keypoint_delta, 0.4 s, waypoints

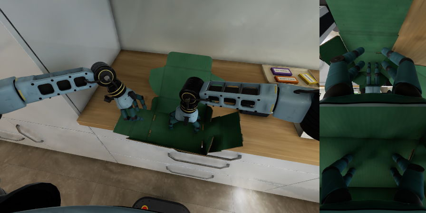R 102 548 311, 0 100 0, 98 0 -18, 87, tips 19 -52 131, 19 51 131, -19 51 131, -19 -51 131. L -88 501 344, 42 91 -7, 18 -1 98, 36, tips 18 26 131, 19 -26 131, -19 -27 131, -19 30 131. Base. Head 10 53. Camera 564, 0 80 60, 100 0 0

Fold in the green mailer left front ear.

R500511499504500498496500500t500500500i500497501m500496501r500494500 L464478404500500502498499493t500500500i500500500m500500500r500497500 B500500500
